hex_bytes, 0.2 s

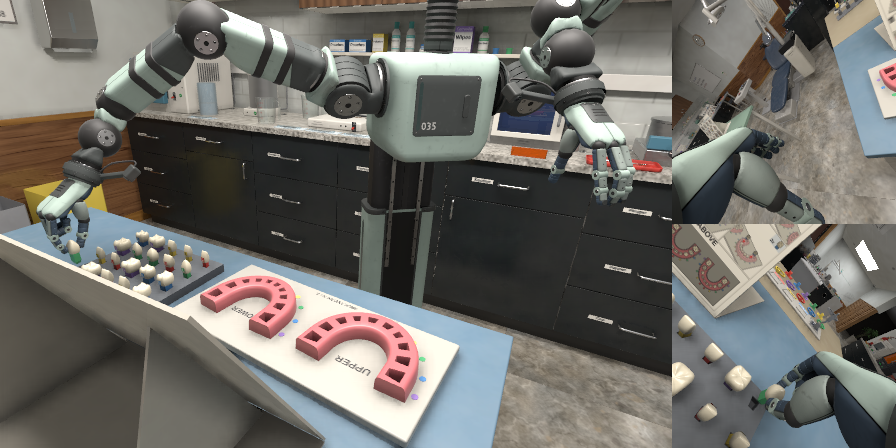R -472 320 636, 0 100 0, -52 0 -85, 5, tips 13 28 104, 13 54 105, 6 37 56, -9 34 51. L 354 165 541, 0 100 0, -20 0 98, 81, tips 13 10 103, 18 -89 104, 3 -89 105, -11 -90 102. Base. Camera 395, 1 39 92, 100 -2 0

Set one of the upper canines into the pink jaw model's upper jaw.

93C7B16C07F8808966FFF8008008008008008008018017ED80080D7F2800800800800800800000800800800800800800800800800800800800800800800
